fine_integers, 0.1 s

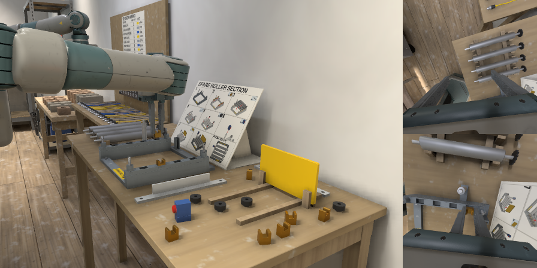R 656 106 89, 0 0 -100, 98 -18 0, 23. L 514 436 249, 0 0 -100, 95 -31 0, 128. Base. Camera -27 -907 375, 65 72 -24, 74 -67 1
65578,10639,8933,24166,20074,-34,2320,51443,43624,24932,25381,18492,35,12800,0,0,0

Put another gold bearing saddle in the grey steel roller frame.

65489,10639,8719,24088,20186,79,1118,51448,43591,24940,25390,18497,45,12800,-7,-9,0
